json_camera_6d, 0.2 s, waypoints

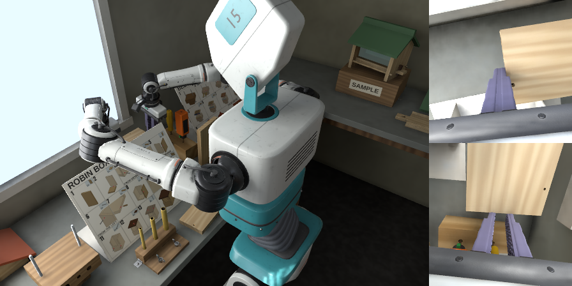R -262 -42 1449, -10 69 72, -75 -53 40, 20. L -406 64 1316, -4 71 71, 65 -52 56, 0. Base. Camera 985, -1 -79 -61
{"right": {"position": [-0.262, -0.042, 1.449], "rotation": [-0.652, 0.501, -0.569, -0.751, -0.528, 0.396], "gripper": 0.020}, "left": {"position": [-0.406, 0.064, 1.316], "rotation": [-0.762, -0.481, 0.434, 0.647, -0.519, 0.559], "gripper": 0.000}, "base": [0.000, 0.000, 0.000]}

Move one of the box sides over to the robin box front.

{"right": {"position": [-0.265, -0.065, 1.416], "rotation": [-0.649, 0.480, -0.590, -0.751, -0.528, 0.397], "gripper": 0.020}, "left": {"position": [-0.394, 0.029, 1.298], "rotation": [-0.759, -0.482, 0.439, 0.651, -0.543, 0.530], "gripper": 0.000}, "base": [0.000, 0.000, 0.000]}
